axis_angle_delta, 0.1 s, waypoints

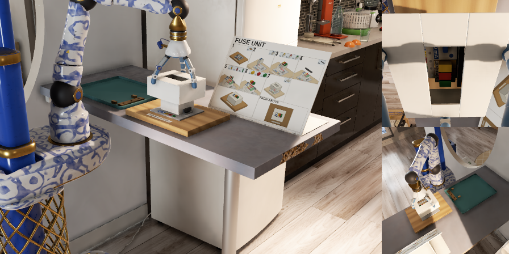R 367 -249 145, 0 1 -100, 87 -50 -1, 142, tips 0 -89 142, 77 43 142, -70 40 146. Base. Camera -803 -1394 614, 68 63 -37, 68 -73 1

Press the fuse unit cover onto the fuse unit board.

position: 0.0 0.0 -3.4; rotation: -0.98 0.08 -0.20 0.6; gripper: 14.0; thumb: 0.2 1.8 0.6; index: -1.5 -1.6 0.7; middle: 0.9 -0.8 0.3
base: 0.0 0.0 0.0
